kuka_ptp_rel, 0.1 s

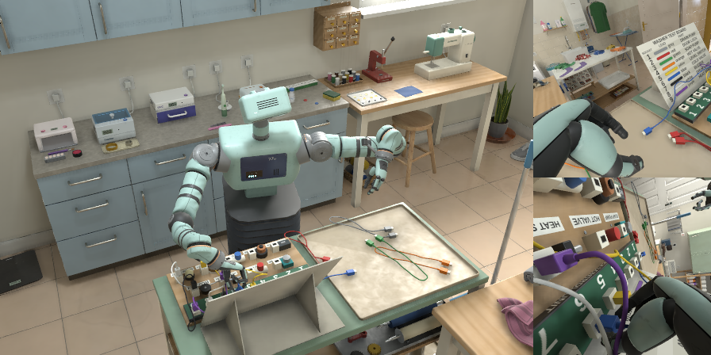R joints 67 35 -14 66 113 -105 -56, 656 -171 71, 44 12 -89, -25 97 0, 12, tips 13 21 105, 13 55 106, 5 36 62. L joints 13 86 35 118 131 -93 73, 426 331 245, 0 -50 -87, -100 0 0, 16, tips 12 -20 105, 13 -59 105, 5 -37 62. Torso joints 185. Base. Camera 1901 -253 1320, -83 12 -55, 16 99 -2

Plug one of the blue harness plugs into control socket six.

R: GRIP(4.9)
R: SET_thumb({thumb_x 0.1, thumb_y 1.9, thumb_z 0.0})
R: SET_index({index_x 0.5, index_y -2.2, index_z 0.1})
